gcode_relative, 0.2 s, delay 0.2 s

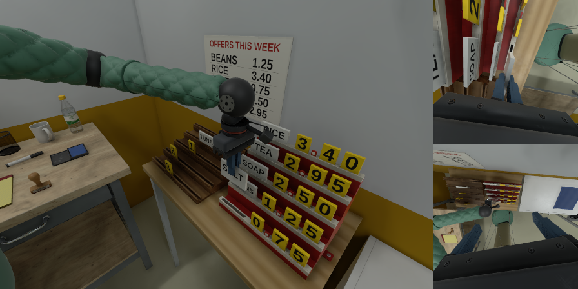R 654 -230 678, 0 0 -100, 0 -100 0, 110. L 588 -69 123, 0 0 -100, -95 30 0, 7. Camera 199 -256 474, 72 45 -53, 51 -86 -3

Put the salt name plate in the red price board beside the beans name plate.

T1 G91 G1 X0.3 Y0.0 Z-0.1
T2 G91 G1 X-2.7 Y-0.9 Z-29.2 A0.0 B0.0 C0.0 S0.0
